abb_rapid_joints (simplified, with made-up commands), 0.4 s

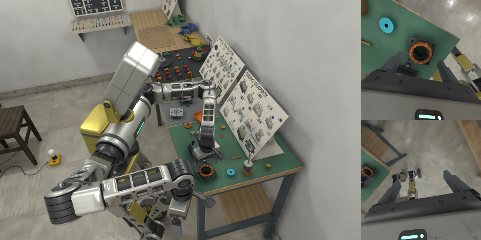R joints -19 128 34 106 -54 89 -147, 380 -309 292, 0 0 -100, 0 -100 0, 110. L joints 87 27 -92 109 -94 88 35, 383 56 83, 0 0 -100, -74 -68 0, 90. Torso joints 388. Base. Camera 513 -693 1055, -23 71 -67, 96 26 -5
T_ROB_R: MoveAbsJ [-19.4,127.6,34.2,105.5,-53.7,89.2,-147.1], v10, fine, tool0;
T_ROB_R: g_MoveTo 110.0;
T_ROB_L: MoveAbsJ [87.0,26.8,-91.9,108.9,-93.5,87.8,34.7], v10, fine, tool0;
T_ROB_L: g_MoveTo 89.8;
Set_torso [388.3];
Set_base [0.0,0.0,0.0];

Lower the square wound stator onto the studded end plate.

T_ROB_L: MoveAbsJ [82.5,26.6,-95.2,107.5,-99.0,83.8,33.9], v150, fine, tool0;
